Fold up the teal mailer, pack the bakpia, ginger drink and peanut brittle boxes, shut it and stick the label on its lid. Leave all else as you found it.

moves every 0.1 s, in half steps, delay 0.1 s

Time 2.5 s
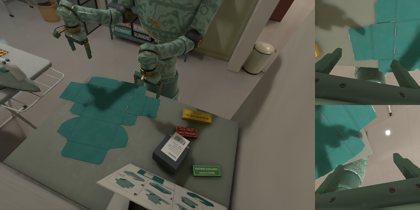C552 R406647445500600500414500551110e461609488 L497656389500600499414500552110e550610438

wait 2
R500500500501498503500
R498500499504496506500
R496498498509492509500
R495498497511488513500
R491496495513486518500e497502505
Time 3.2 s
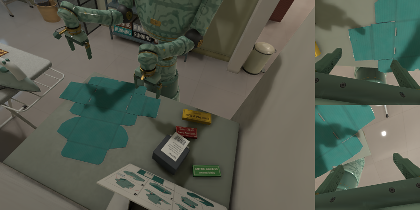C552 R405647445493600506412491546110e461609488 L497656389500600499414500552110e550610438

R490494493515484523500e498502508
R489492490518480527500e501502507
R489488486518476530500e502502505
R489482481520472535500e504502506
R489476474520468540500e504502506
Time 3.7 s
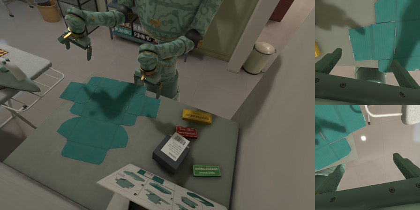C552 R402644441465592517411462524110e461609490 L497656389500600499414500552110e550610438

R493470465520464544500e503504508
R501464455521460547500e503504511
R510456445519456550500e503504511
R522448426517448554500e505504512
R536436399515434557500e504502509
